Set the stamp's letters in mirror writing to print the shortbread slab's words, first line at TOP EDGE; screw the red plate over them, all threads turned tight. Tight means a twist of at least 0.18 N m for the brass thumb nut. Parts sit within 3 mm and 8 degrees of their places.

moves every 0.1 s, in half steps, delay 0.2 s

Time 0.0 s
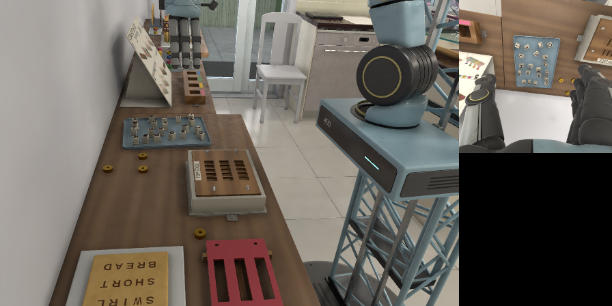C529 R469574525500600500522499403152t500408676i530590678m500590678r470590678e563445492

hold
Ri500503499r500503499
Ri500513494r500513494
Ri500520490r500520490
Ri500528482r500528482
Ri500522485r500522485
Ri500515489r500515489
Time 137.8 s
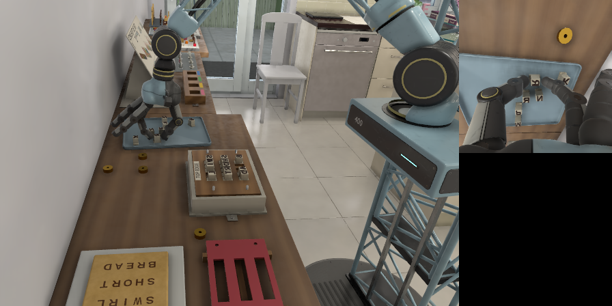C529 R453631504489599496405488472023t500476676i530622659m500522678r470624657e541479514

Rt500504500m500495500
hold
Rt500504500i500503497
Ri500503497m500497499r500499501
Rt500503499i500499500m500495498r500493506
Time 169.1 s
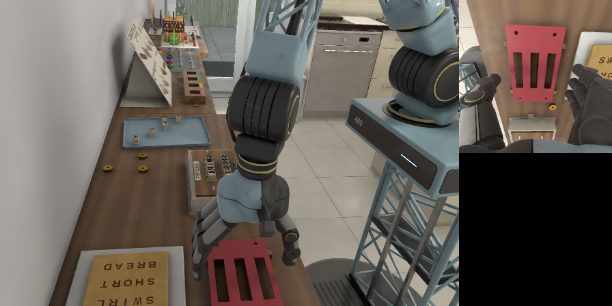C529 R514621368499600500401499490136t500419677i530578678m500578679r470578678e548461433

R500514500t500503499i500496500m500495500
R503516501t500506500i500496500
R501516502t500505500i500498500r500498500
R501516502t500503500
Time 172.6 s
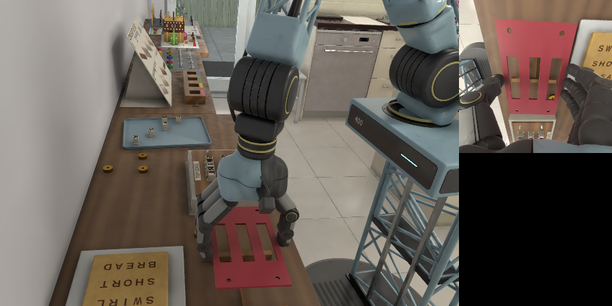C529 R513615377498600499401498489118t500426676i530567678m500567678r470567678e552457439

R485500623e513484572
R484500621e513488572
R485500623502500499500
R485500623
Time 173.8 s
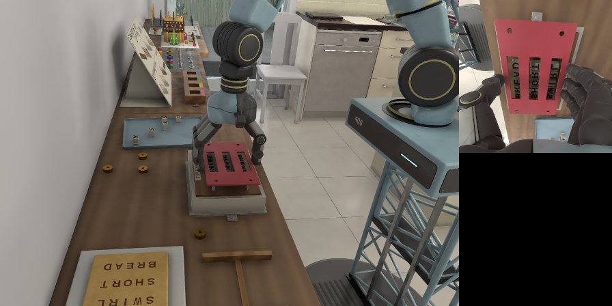C529 R506616448499600499401499487118t500426676i530567678m500567678r470567678e562450479

Re498500497
hold
hold
hold
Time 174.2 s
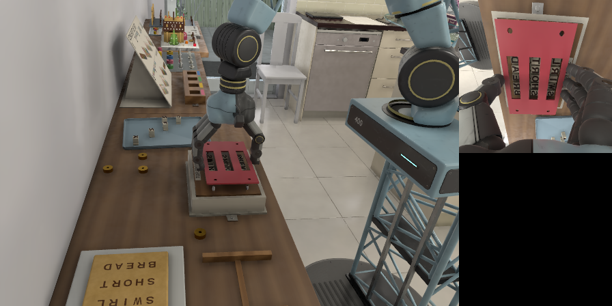C529 R506617449499600499401499487118t500426676i530567678m500567678r470567678e562450480

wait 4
R500500500
R497502499499502498500
R496506500
R496508500
R500508500
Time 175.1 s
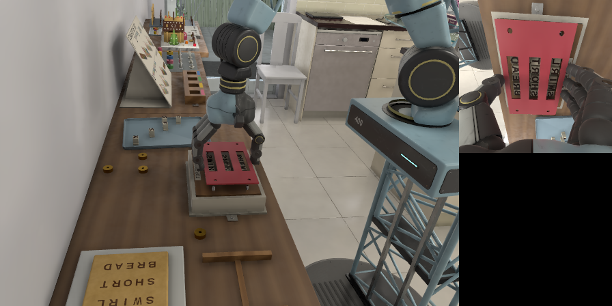C529 R506617449499600499401499487118t500426676i530567678m500567678r470567678e561451480

R502508499
R501508502
R500508500
R500508500
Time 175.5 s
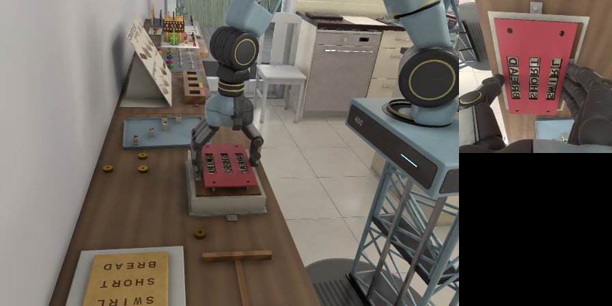C529 R505619449500600499401500487118t500426676i530567678m500567678r470567678e559452480

R500508500
R500508500
hold
hold
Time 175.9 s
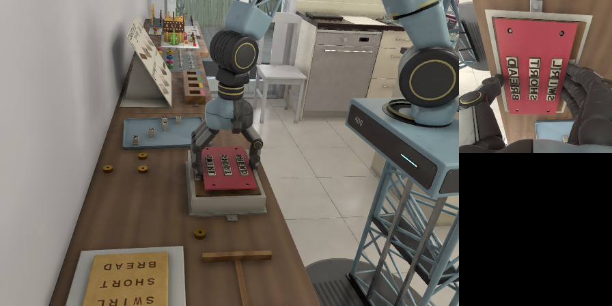C529 R505621449500600499401500487118t500426676i530567678m500567678r470567678e558453480

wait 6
Rt500506501i500497501m500497501r500498501
Rt500501500i500499500m500499500r500499500
Rt500499500i500501500m500501500r500501500
hold
Rt500499500i500501500m500501500r500501500
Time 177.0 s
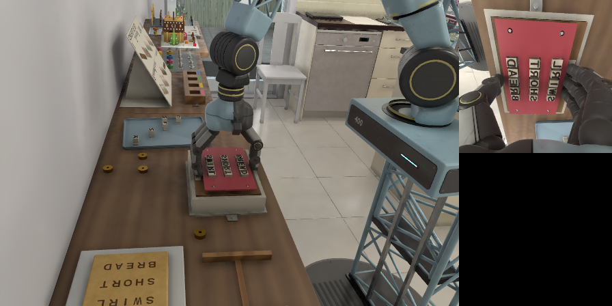C529 R505622449500600499401499487119t500425676i530567678m500568678r470568678e557453480

Rt500499500i500501500m500502500r500502500
Rt500496500i500504500m500505500r500505500
Rt500494500i500509500m500508500r500508500
Rt500492500i500512500m500510500r500510500
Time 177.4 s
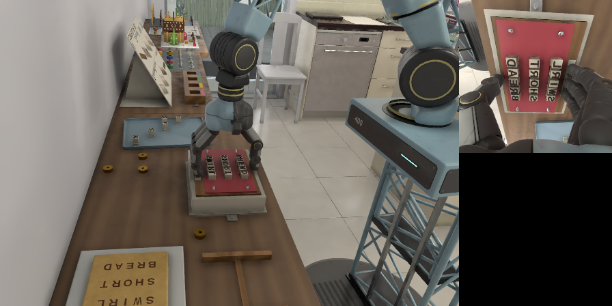C529 R505622449500600499401500487122t500424676i530568678m500569678r470569678e557453480

Rt500493500i500512500m500511500r500511500
Rt500493500i500509500m500510500r500509500
Rm500506500r500506500
Rt500498500
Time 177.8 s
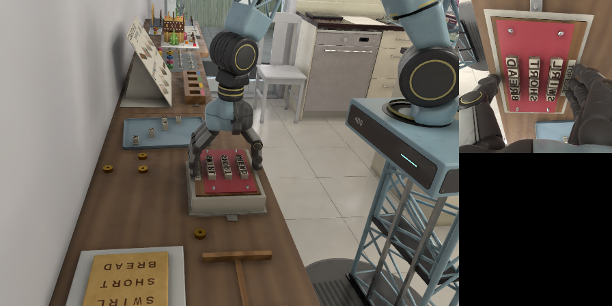C529 R505622449500600499401500487142t500416676i530581678m500581678r470581678e557453480

hold
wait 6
R500498500
R500496500
R500490500
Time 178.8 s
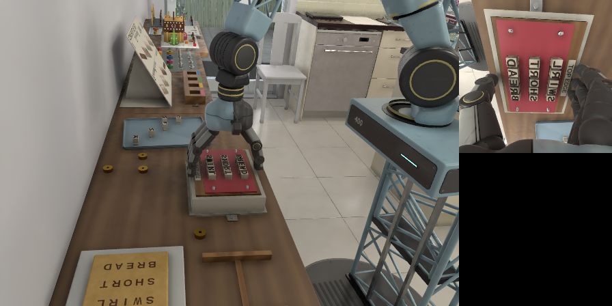C529 R505622449500600499401500487149t500413676i530585678m500585678r470585678e557453480

R501480502
R501466502
R500454500
R500448500
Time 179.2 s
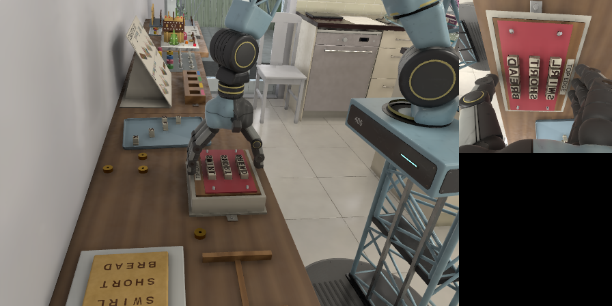C529 R505620449500600499401500488149t500413676i530585678m500585678r470585678e559452480

R500452500
R500464500
R500478500
R502490499
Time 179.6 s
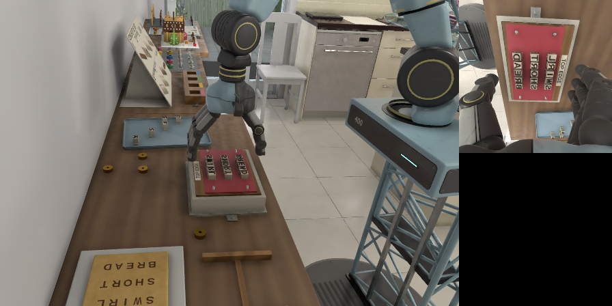C529 R505610449499600499401499487149t500413676i530585678m500585678r470585678e568447480

hold
hold
hold
Ri500504499r500503499
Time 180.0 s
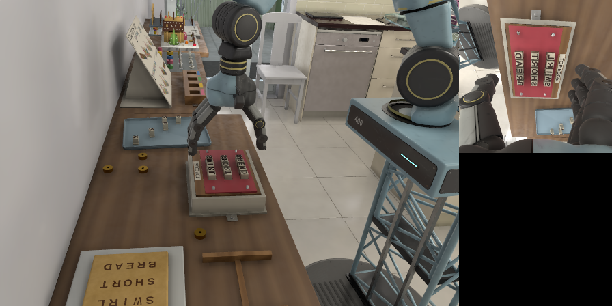C529 R505607449500600499401500487149t500413676i530585678m500585678r470585678e570446480

Rt500498500i500516495m500502500r500515495
Rt500496500i500525490m500504500r500526488
Rt500495500i500534481m500505500r500529485
Ri500523485
Ri500516488r500512492
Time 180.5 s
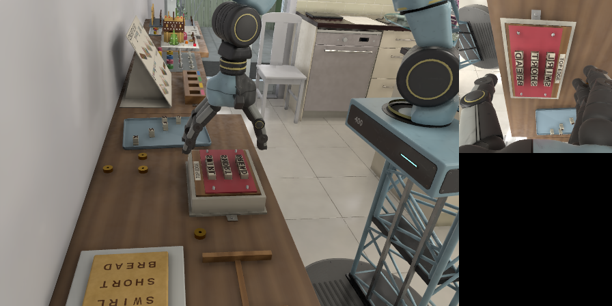C529 R505607449500600499401500487152t500410676i530603672m500588678r470603671e570446480

Rr500509493
Rr500507494
Rt500501500m500499500
R498500501t500505500m500496500
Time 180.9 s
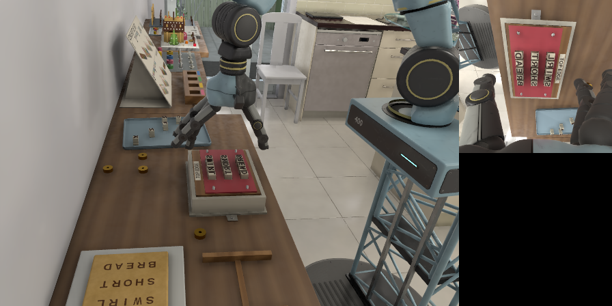C529 R505607449500600499401500487152t500407676i530624657m500591678r470621660e570446480

R497500502500498500500t500508500m500492500
R492500502500494500500t500510500m500490500
R486498504500490500500t500510500m500490500
R477498504500484500500t500510500m500490500
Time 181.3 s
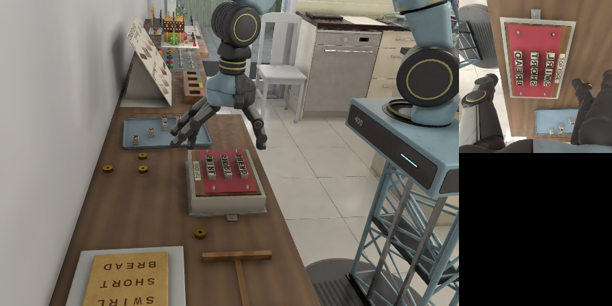C529 R505607450500600499401500486144t500415676i530624657m500583678r470624657e570446480

R469500507500480500500t500508500m500489500
R466500509500476500500t500506500m500489500
R463498508498474501500t500506500m500489500e480516529
R463498508499472503500t500506500m500489500e478518530
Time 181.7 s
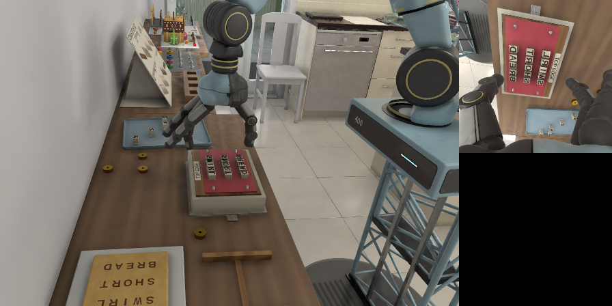C529 R500607451500600499403500475124t500424677i530624657m500571678r470624657e568448482

R461500509499474503500t500507499m500489499
R463500508501474502500t500508499m500489500
R463500508500474500500t500508499m500489500
R463500508500474500500t500508500m500488498
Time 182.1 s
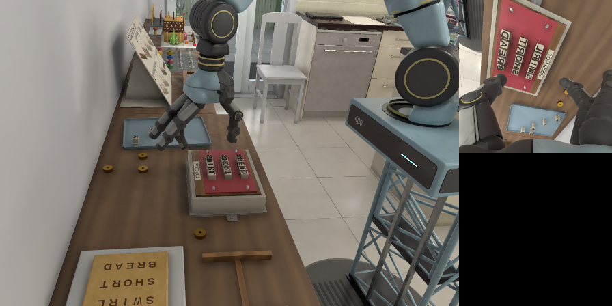C529 R492606452499600498410498456104t500431676i530624657m500558678r470624657e563451488

R461498509499474503500t500509500m500488493
R463498508499474503500t500510500m500488488
R463498508498474501500t500510500m500489485
R461500509500474500500t500509500m500490488
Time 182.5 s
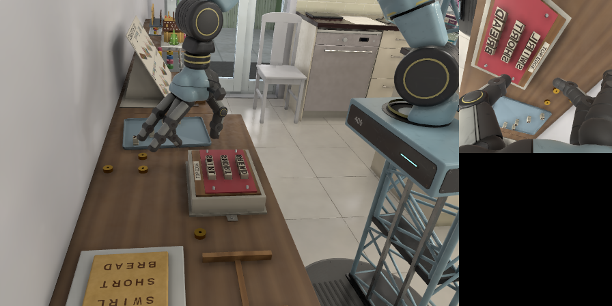C529 R483606455499600498422498438077t500441676i530624657m500541672r470624657e558456494

R461500509500474500500t500509496m500490493
R463500508499474503500t500510491m500491498
R461498509499474503500t500511487m500495500
R463498508498474501500t500511485m500496500e480526529
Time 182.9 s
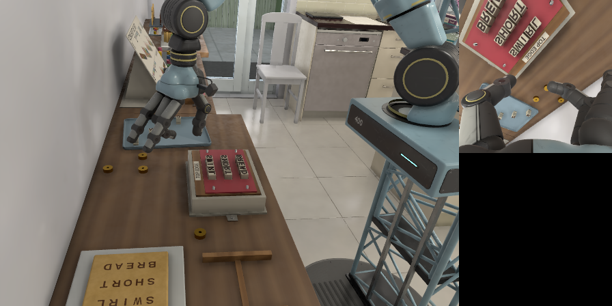C529 R476606456499600497433497426056t500451674i530624657m500530660r470624657e554459497

R462498507500474500500t500511489e480528529
R462500511501474502500t500509494
R463500508499474503500t500507498
R463500508498474501500t500506500
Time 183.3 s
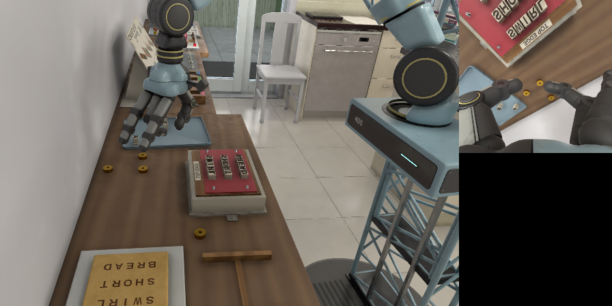C529 R468606458499600496449496414037t500465658i530624657m500525660r470624657e550465503

R461500509498474501500t500494503i500500501m500497499r500499501
R463502508500472500500t500503501i500501500m500499500r500501500
R463504508500472500500m500501500
R463514508498474501500t500505499m500501500
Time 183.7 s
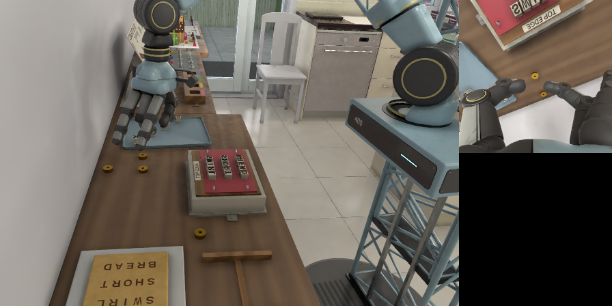C529 R460606460499600495466495406032t500469659i530625656m500524660r470624657e546471508

R463526508498476501500
R471536506499480503500
R477540504501484502500
R485540502501490502500e476534510
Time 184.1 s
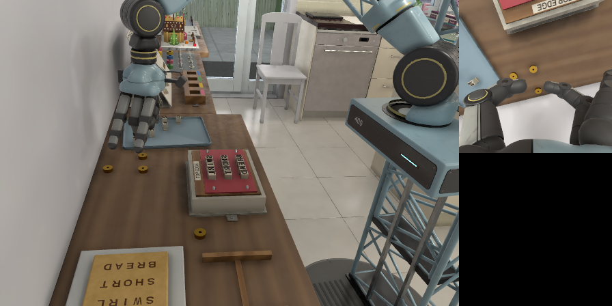C529 R453610462500600494485494401029t500472658i530625657m500525660r470625656e540478511

R492542502e480530510
R498544501500498500500e481524504
R500542500
R500542500
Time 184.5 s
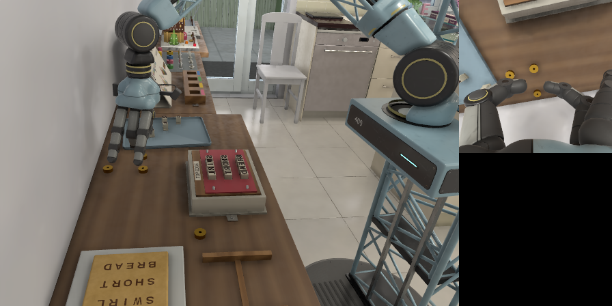C529 R450618462500600495491495401029t500472658i530625657m500525660r470625656e535485513

R500542500
R500538500
R502536499
R502526499
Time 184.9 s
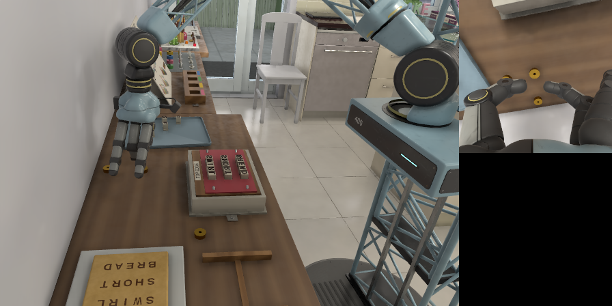C529 R450627462501600495491495401029t500472658i530625657m500525660r470625656e531489513

R500516500
R500506500
hold
hold
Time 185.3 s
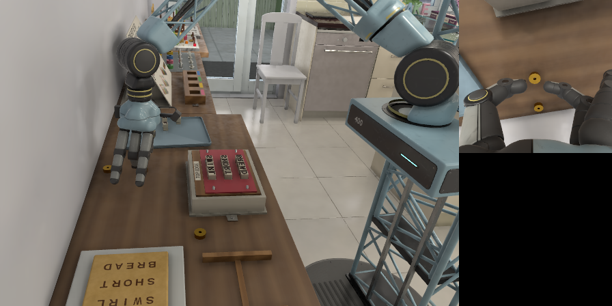C529 R450632462500600495491495401029t500472658i530625657m500525660r470625656e529492513

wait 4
R500508500
R502516499
R502520499499500503500
R502518499
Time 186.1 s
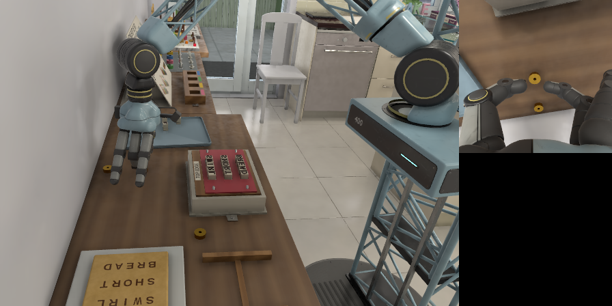C529 R450633462500600495491495401029t500472658i530625657m500525660r470625656e529492513

R500514500
R498510501
hold
hold
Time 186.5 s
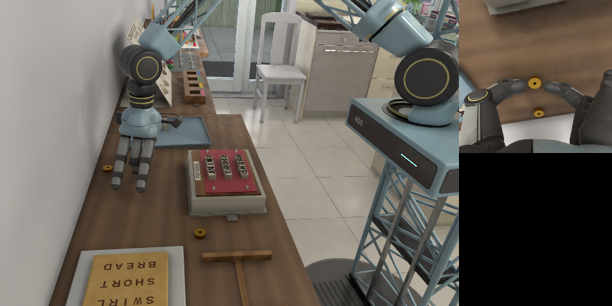C529 R450636462499600494491494401029t500472658i530625657m500525660r470625656e527494512

hold
hold
Rt500503500m500497500
Rt500504500m500495500
hold
